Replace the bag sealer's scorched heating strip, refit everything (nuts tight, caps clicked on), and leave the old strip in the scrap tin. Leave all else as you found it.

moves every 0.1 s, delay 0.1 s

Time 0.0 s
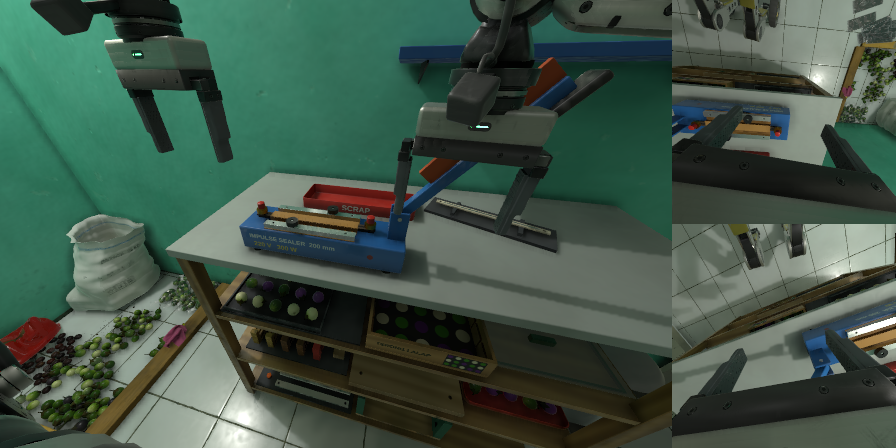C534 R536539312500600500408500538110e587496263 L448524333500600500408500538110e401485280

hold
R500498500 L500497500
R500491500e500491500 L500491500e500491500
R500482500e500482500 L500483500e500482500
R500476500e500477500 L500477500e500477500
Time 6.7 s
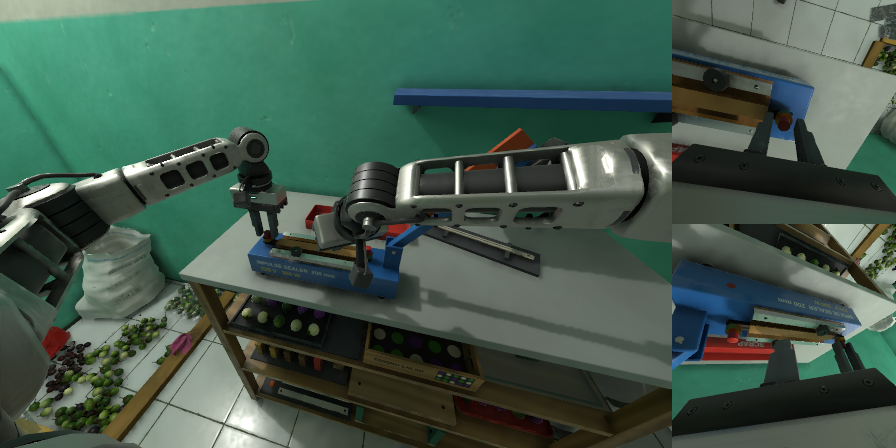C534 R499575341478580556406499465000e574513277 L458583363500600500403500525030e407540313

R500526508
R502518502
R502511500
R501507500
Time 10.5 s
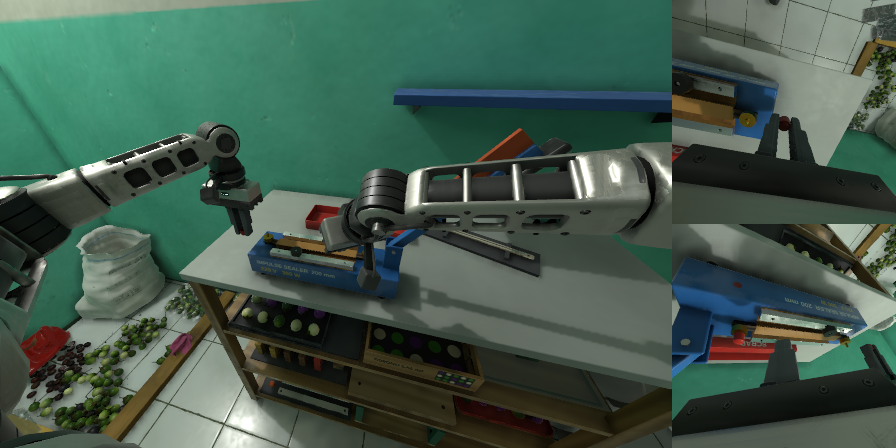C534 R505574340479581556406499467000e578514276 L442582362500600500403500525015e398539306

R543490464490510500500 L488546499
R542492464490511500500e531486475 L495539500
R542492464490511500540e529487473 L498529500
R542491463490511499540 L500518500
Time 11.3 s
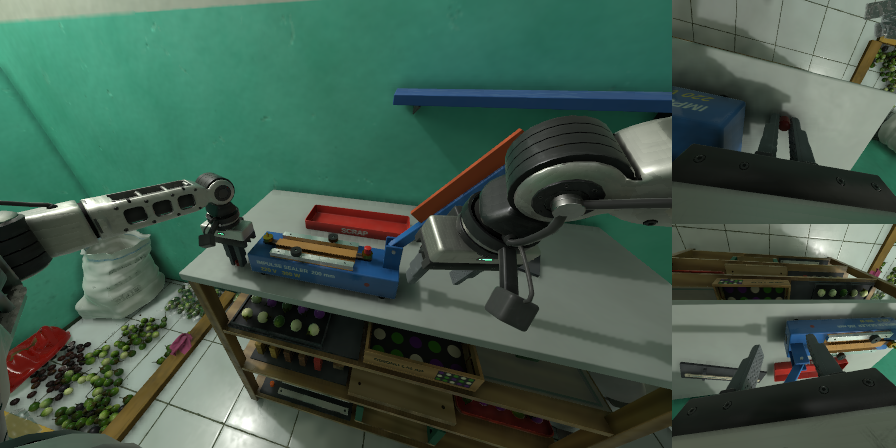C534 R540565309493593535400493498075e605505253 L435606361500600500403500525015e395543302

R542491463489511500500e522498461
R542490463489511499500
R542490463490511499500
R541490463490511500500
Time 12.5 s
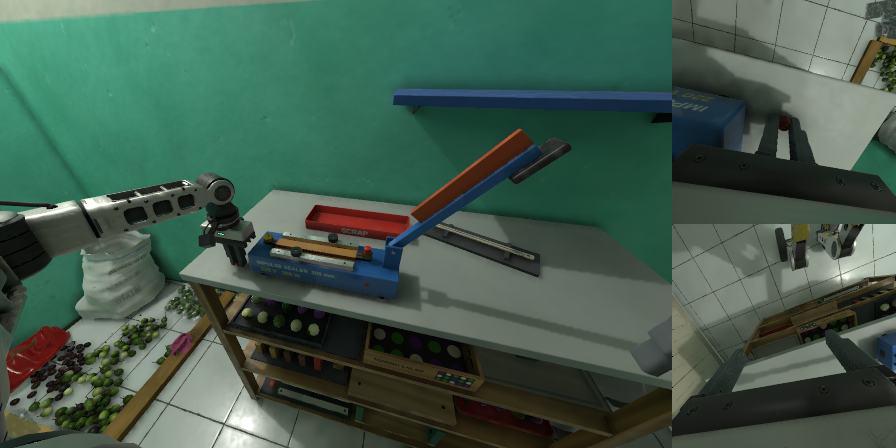C534 R584554269500600501408499538110e624513210 L435606361500600500403500525015e395543302

hold
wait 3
L500500499
hold
hold
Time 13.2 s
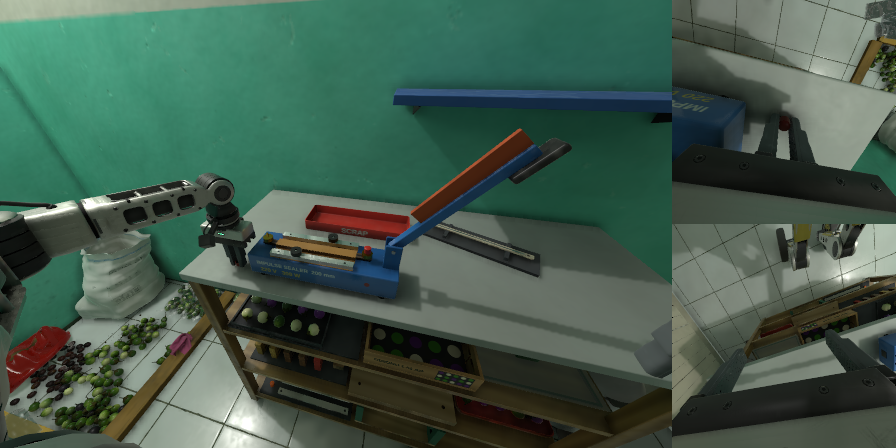C534 R584554269500600500408500538110e624513209 L435606361500600500403500525015e395543302

hold
L500500500500500500511
hold
hold
hold
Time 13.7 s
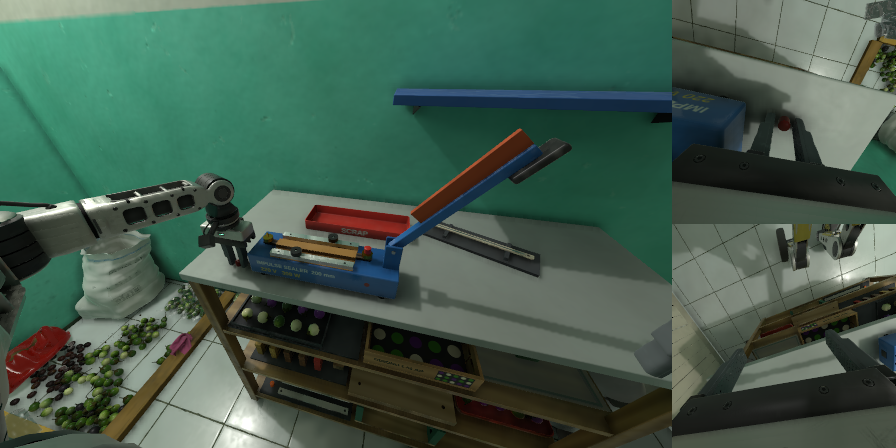C534 R584554269500600500408500538110e624513210 L435606361500600500403500525026e395543302

L500495500
L500487500
L500479500
L500477500
L500475500500500500504
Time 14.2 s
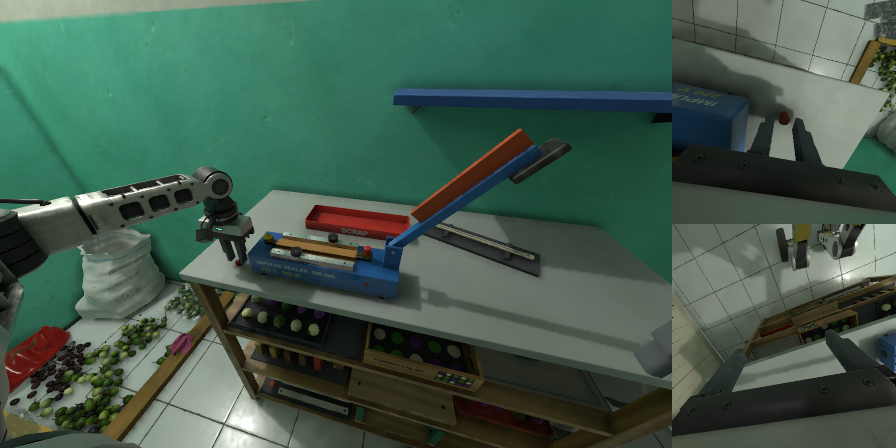C534 R584554269500600500408500538110e624513210 L435601361500600500403500525026e394542301

L501473500
L508469499
L519464497
L531466495e513491515
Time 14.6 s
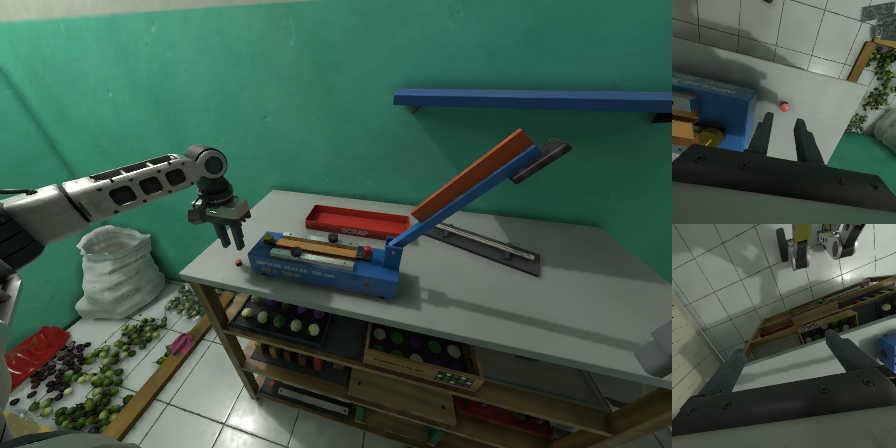C534 R584554269500600500408500538110e624513210 L436589361500600500403500525030e395540302

L542475494e518493518
L548485493e523498521
L551492492e526502521
L552495491
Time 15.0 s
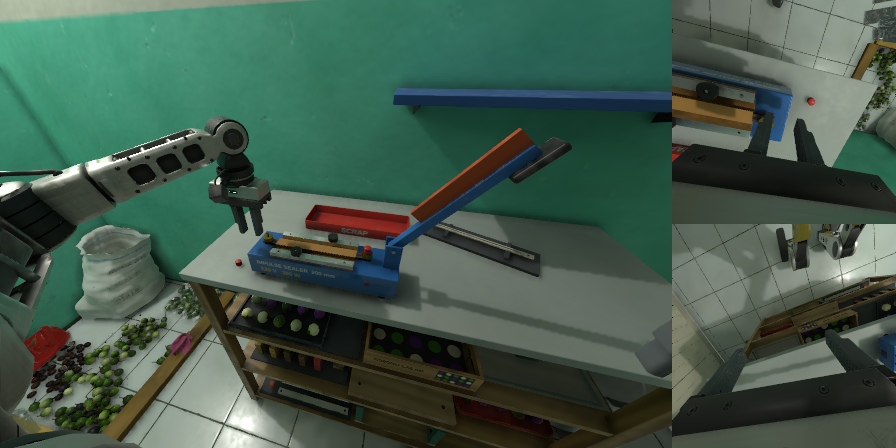C534 R584554269500600500408500538110e624513210 L453577358500600500403500525030e402537309

L553496492
L553497492
L553497492
L552497492e537497516
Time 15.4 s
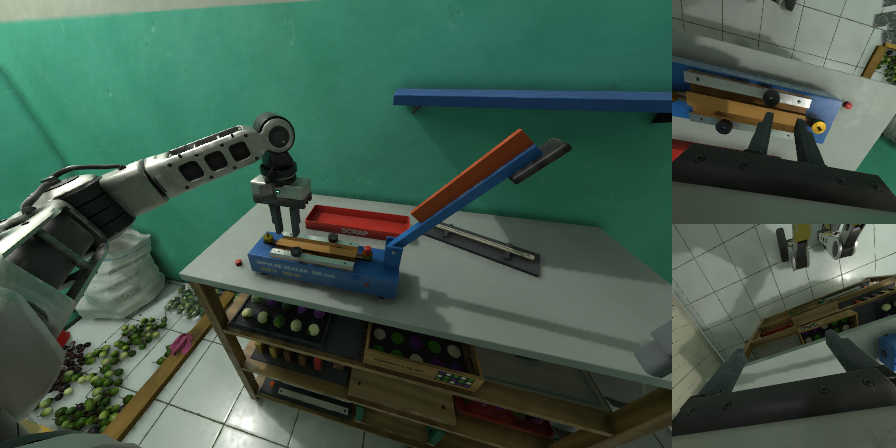C534 R584554269500600500408500538110e624513210 L475576354500600500403500525030e416539318

L552496492e538490514
L552496492e540488512
L553497491
L550499492
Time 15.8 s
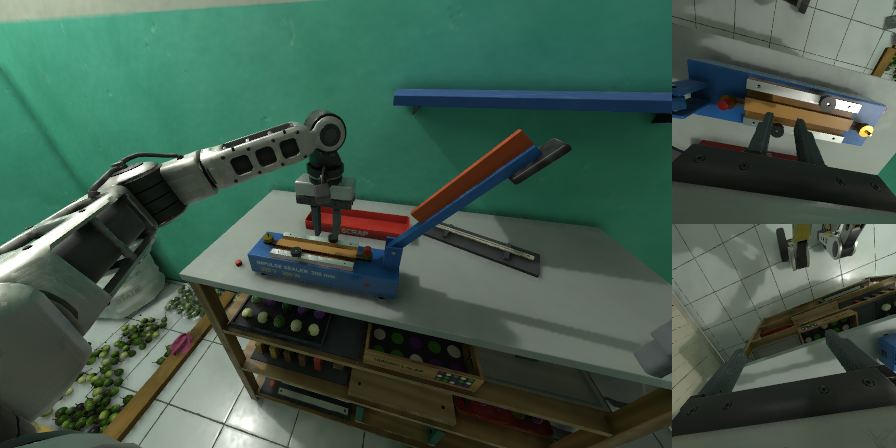C534 R584554269500600500408500538110e624513210 L498574351500600500403500525030e433536325

L545501493
L533505495
L517511497
L505512499
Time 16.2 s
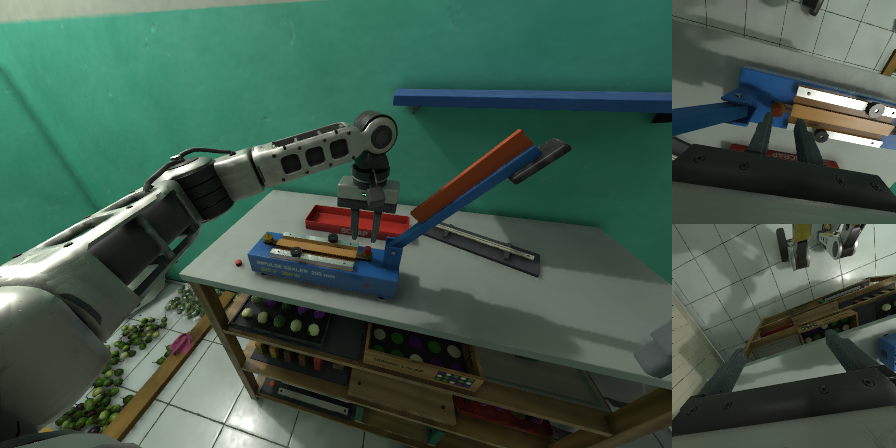C534 R584554269500600500408500538110e623513210 L517575348500600500403500525030e450535326

L501507500
L500502500
hold
hold
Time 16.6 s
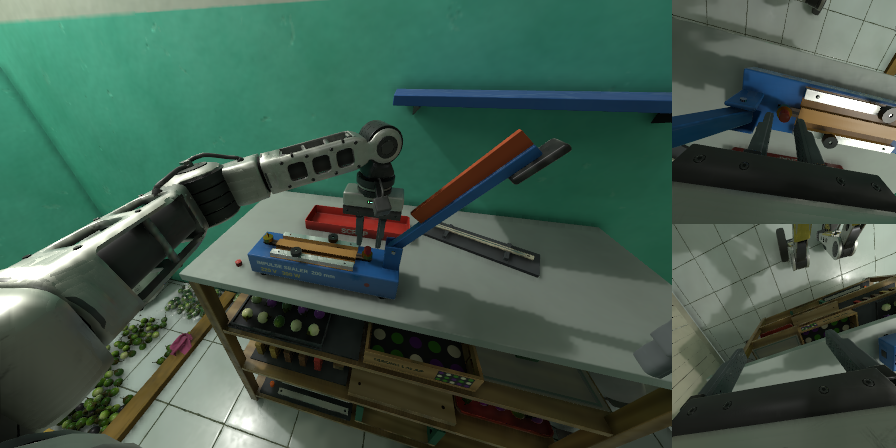C534 R584554269500600500408500538110e624513210 L518578347500600500403500525030e451537326

L499503500
L499506499
L499509500
L500511500
L500510500
